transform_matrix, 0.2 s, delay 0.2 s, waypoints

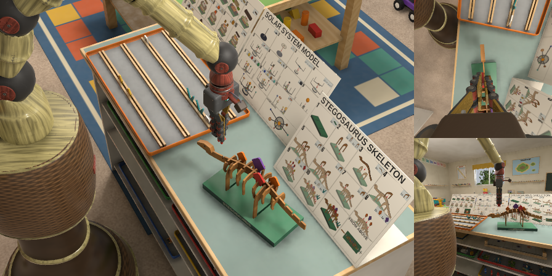R 592 -66 223, -1 0 -100, 81 59 0, 4. Camera 462 -1217 1466, 5 67 -74, 100 -9 -1
matrix: -0.593 0.805 -0.007 0.592 0.805 0.593 0.004 -0.066 0.007 -0.003 -1.000 0.223; gripper: 0.004

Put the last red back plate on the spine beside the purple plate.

matrix: -0.581 0.814 -0.002 0.622 0.814 0.581 -0.004 -0.113 -0.002 -0.004 -1.000 0.233; gripper: 0.000
